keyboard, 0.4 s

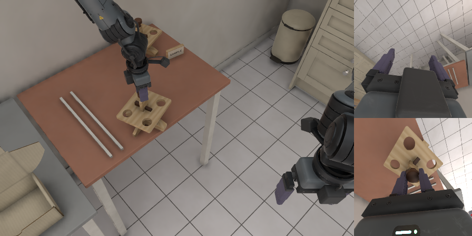R -123 772 674, 0 100 0, 38 0 -92, 32. L 260 572 224, 0 100 0, -100 0 0, 94. Base. Camera 935, 0 81 59, 100 0 0

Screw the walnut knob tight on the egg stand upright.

R> d1 r4 x32
